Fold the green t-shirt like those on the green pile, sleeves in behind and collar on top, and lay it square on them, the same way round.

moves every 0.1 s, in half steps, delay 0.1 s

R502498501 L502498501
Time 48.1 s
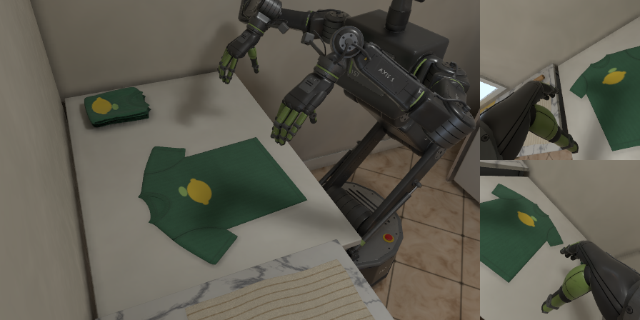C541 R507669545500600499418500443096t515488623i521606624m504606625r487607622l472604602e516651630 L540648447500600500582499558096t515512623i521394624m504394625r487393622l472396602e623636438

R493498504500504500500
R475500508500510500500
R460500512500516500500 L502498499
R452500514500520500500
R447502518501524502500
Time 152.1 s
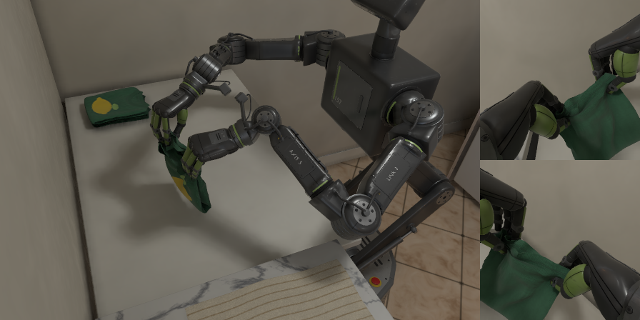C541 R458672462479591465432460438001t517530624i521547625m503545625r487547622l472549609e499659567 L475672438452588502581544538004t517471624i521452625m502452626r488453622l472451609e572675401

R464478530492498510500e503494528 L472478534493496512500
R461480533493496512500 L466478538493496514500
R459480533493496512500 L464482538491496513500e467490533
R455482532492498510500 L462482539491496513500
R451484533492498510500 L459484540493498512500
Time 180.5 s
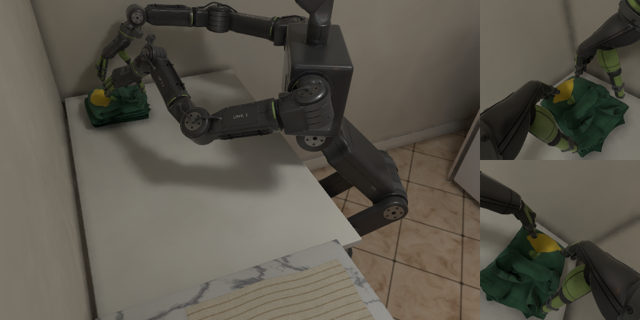C541 R395694584505600495408503460096t515487623i521604625m504606625r487607622l472604602e486654618 L407695558489594533599509507096t515512623i521395625m504394625r488393622l472396602e479676483

R499512498 L499512498
R499518498 L501518498
R501522496 L501522498502500499500
R503526495502500499500 L501526498e501506498
R501526498 L501526498
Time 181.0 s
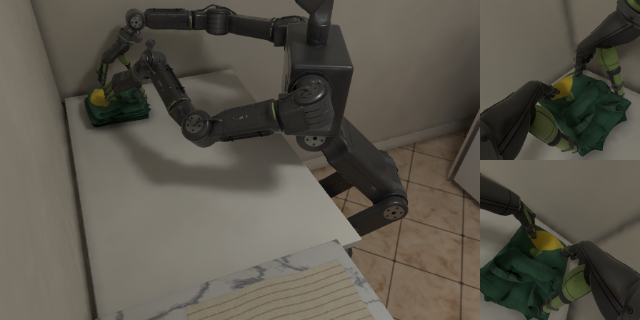C541 R394699584506600495409504460096t515487623i521604625m504606625r487607622l472604602e486656617 L406700557490594533599508507096t515512623i521395625m504394625r488393622l472396602e480679483

R501522498 L501522498
R503518497499500498500 L501518498499500498500
R506510500 L504508499501500498500
R509504502 L509504502
R516500504501500498500 L515502502501500498500
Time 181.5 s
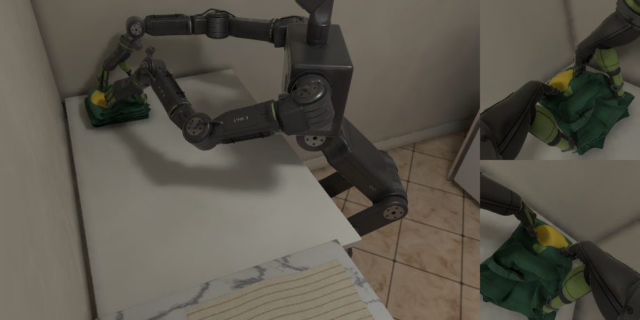C541 R394705584508600495409505460096t515487623i521604625m504606625r487607622l472604602e485659616 L406706557491594533600507507096t515512623i521395625m504394625r488393622l472396602e481680482

R522498505 L520500505
R522498505501500498500 L522498507501500498500
R520498507 L520496505
R520498505501500498500 L517496504501500498500
R519496503 L517496504
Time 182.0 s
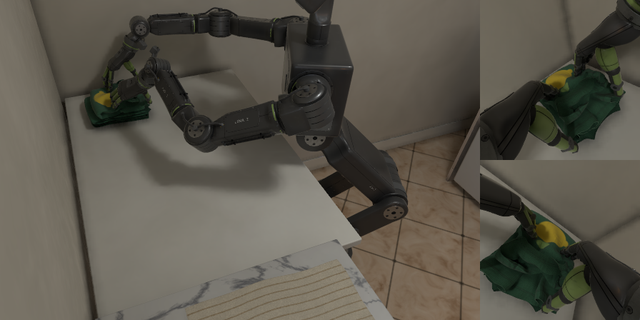C541 R399705586509600496409507460096t515487623i521604625m504607625r487607622l472604602e488659621 L411707559493594534600505507096t515512623i521395625m504394625r488393622l472396602e481682482

R517496504501500498500 L517496504501500498500
R516496504501500498500 L516496504
R515496502501500498500i501502499 L516496504501500498500
R516494504501500498500 L516494504
Rm500499501
